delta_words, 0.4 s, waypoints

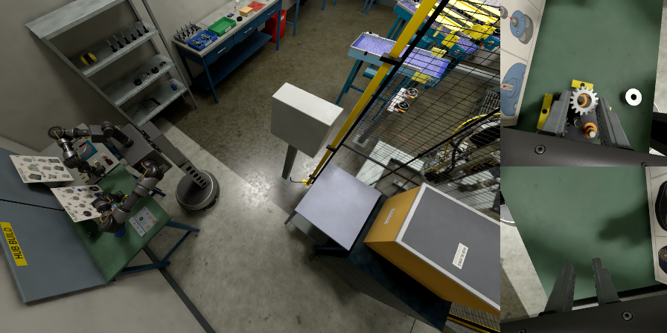R -1383 1269 554, 0 100 0, -65 0 -76, 24. L -1214 1303 378, -38 86 32, 64 0 76, 34. Base. Camera 2245, -8 90 43, 100 9 0

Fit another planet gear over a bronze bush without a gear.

R right 0 L left 2 down 33 away 1 tipaway 0 close 12 B500500500
